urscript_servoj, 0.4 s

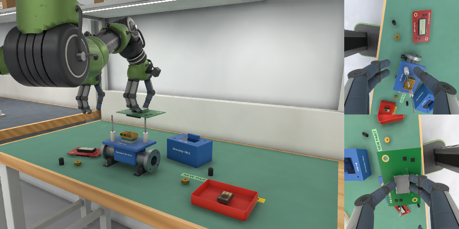R joints -15 -15 123 -18 -72 -152, 416 -163 254, 0 0 -100, -98 21 0, 25, tips 0 -20 145, 12 22 146, -12 22 146. L joints -28 -7 111 -20 -70 -148, 444 64 227, 0 -1 -100, 100 5 0, 48, tips 0 33 145, 12 -32 146, -12 -32 146. Torso joints 837. Base. Camera -292 -606 404, 89 42 -21, 42 -91 0
servoj([-0.2682, -0.2665, 2.1509, -0.3210, -1.2570, -2.6578]) # right
rq_move(205) # right
set_thumb([0.000, -0.020, 0.145]) # right
set_index([0.012, 0.022, 0.146]) # right
set_middle([-0.012, 0.022, 0.146]) # right
servoj([-0.4964, -0.1246, 1.9443, -0.3562, -1.2136, -2.5755]) # left
rq_move(157) # left
set_thumb([0.000, 0.033, 0.145]) # left
set_index([0.012, -0.032, 0.146]) # left
set_middle([-0.012, -0.032, 0.146]) # left
set_torso([0.837])
set_base([0.000, 0.000, 0.0000])

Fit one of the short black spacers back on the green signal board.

servoj([-0.3996, -0.0864, 1.9925, -0.3583, -1.3011, -2.5966]) # right
rq_move(235) # right
set_thumb([0.000, -0.007, 0.140]) # right
set_index([0.012, 0.011, 0.143]) # right
set_middle([-0.012, 0.011, 0.143]) # right
servoj([-0.3534, -0.2636, 1.8332, -0.3852, -0.9676, -2.5223]) # left
set_thumb([0.000, 0.034, 0.145]) # left
set_base([0.000, 0.000, -0.0003])
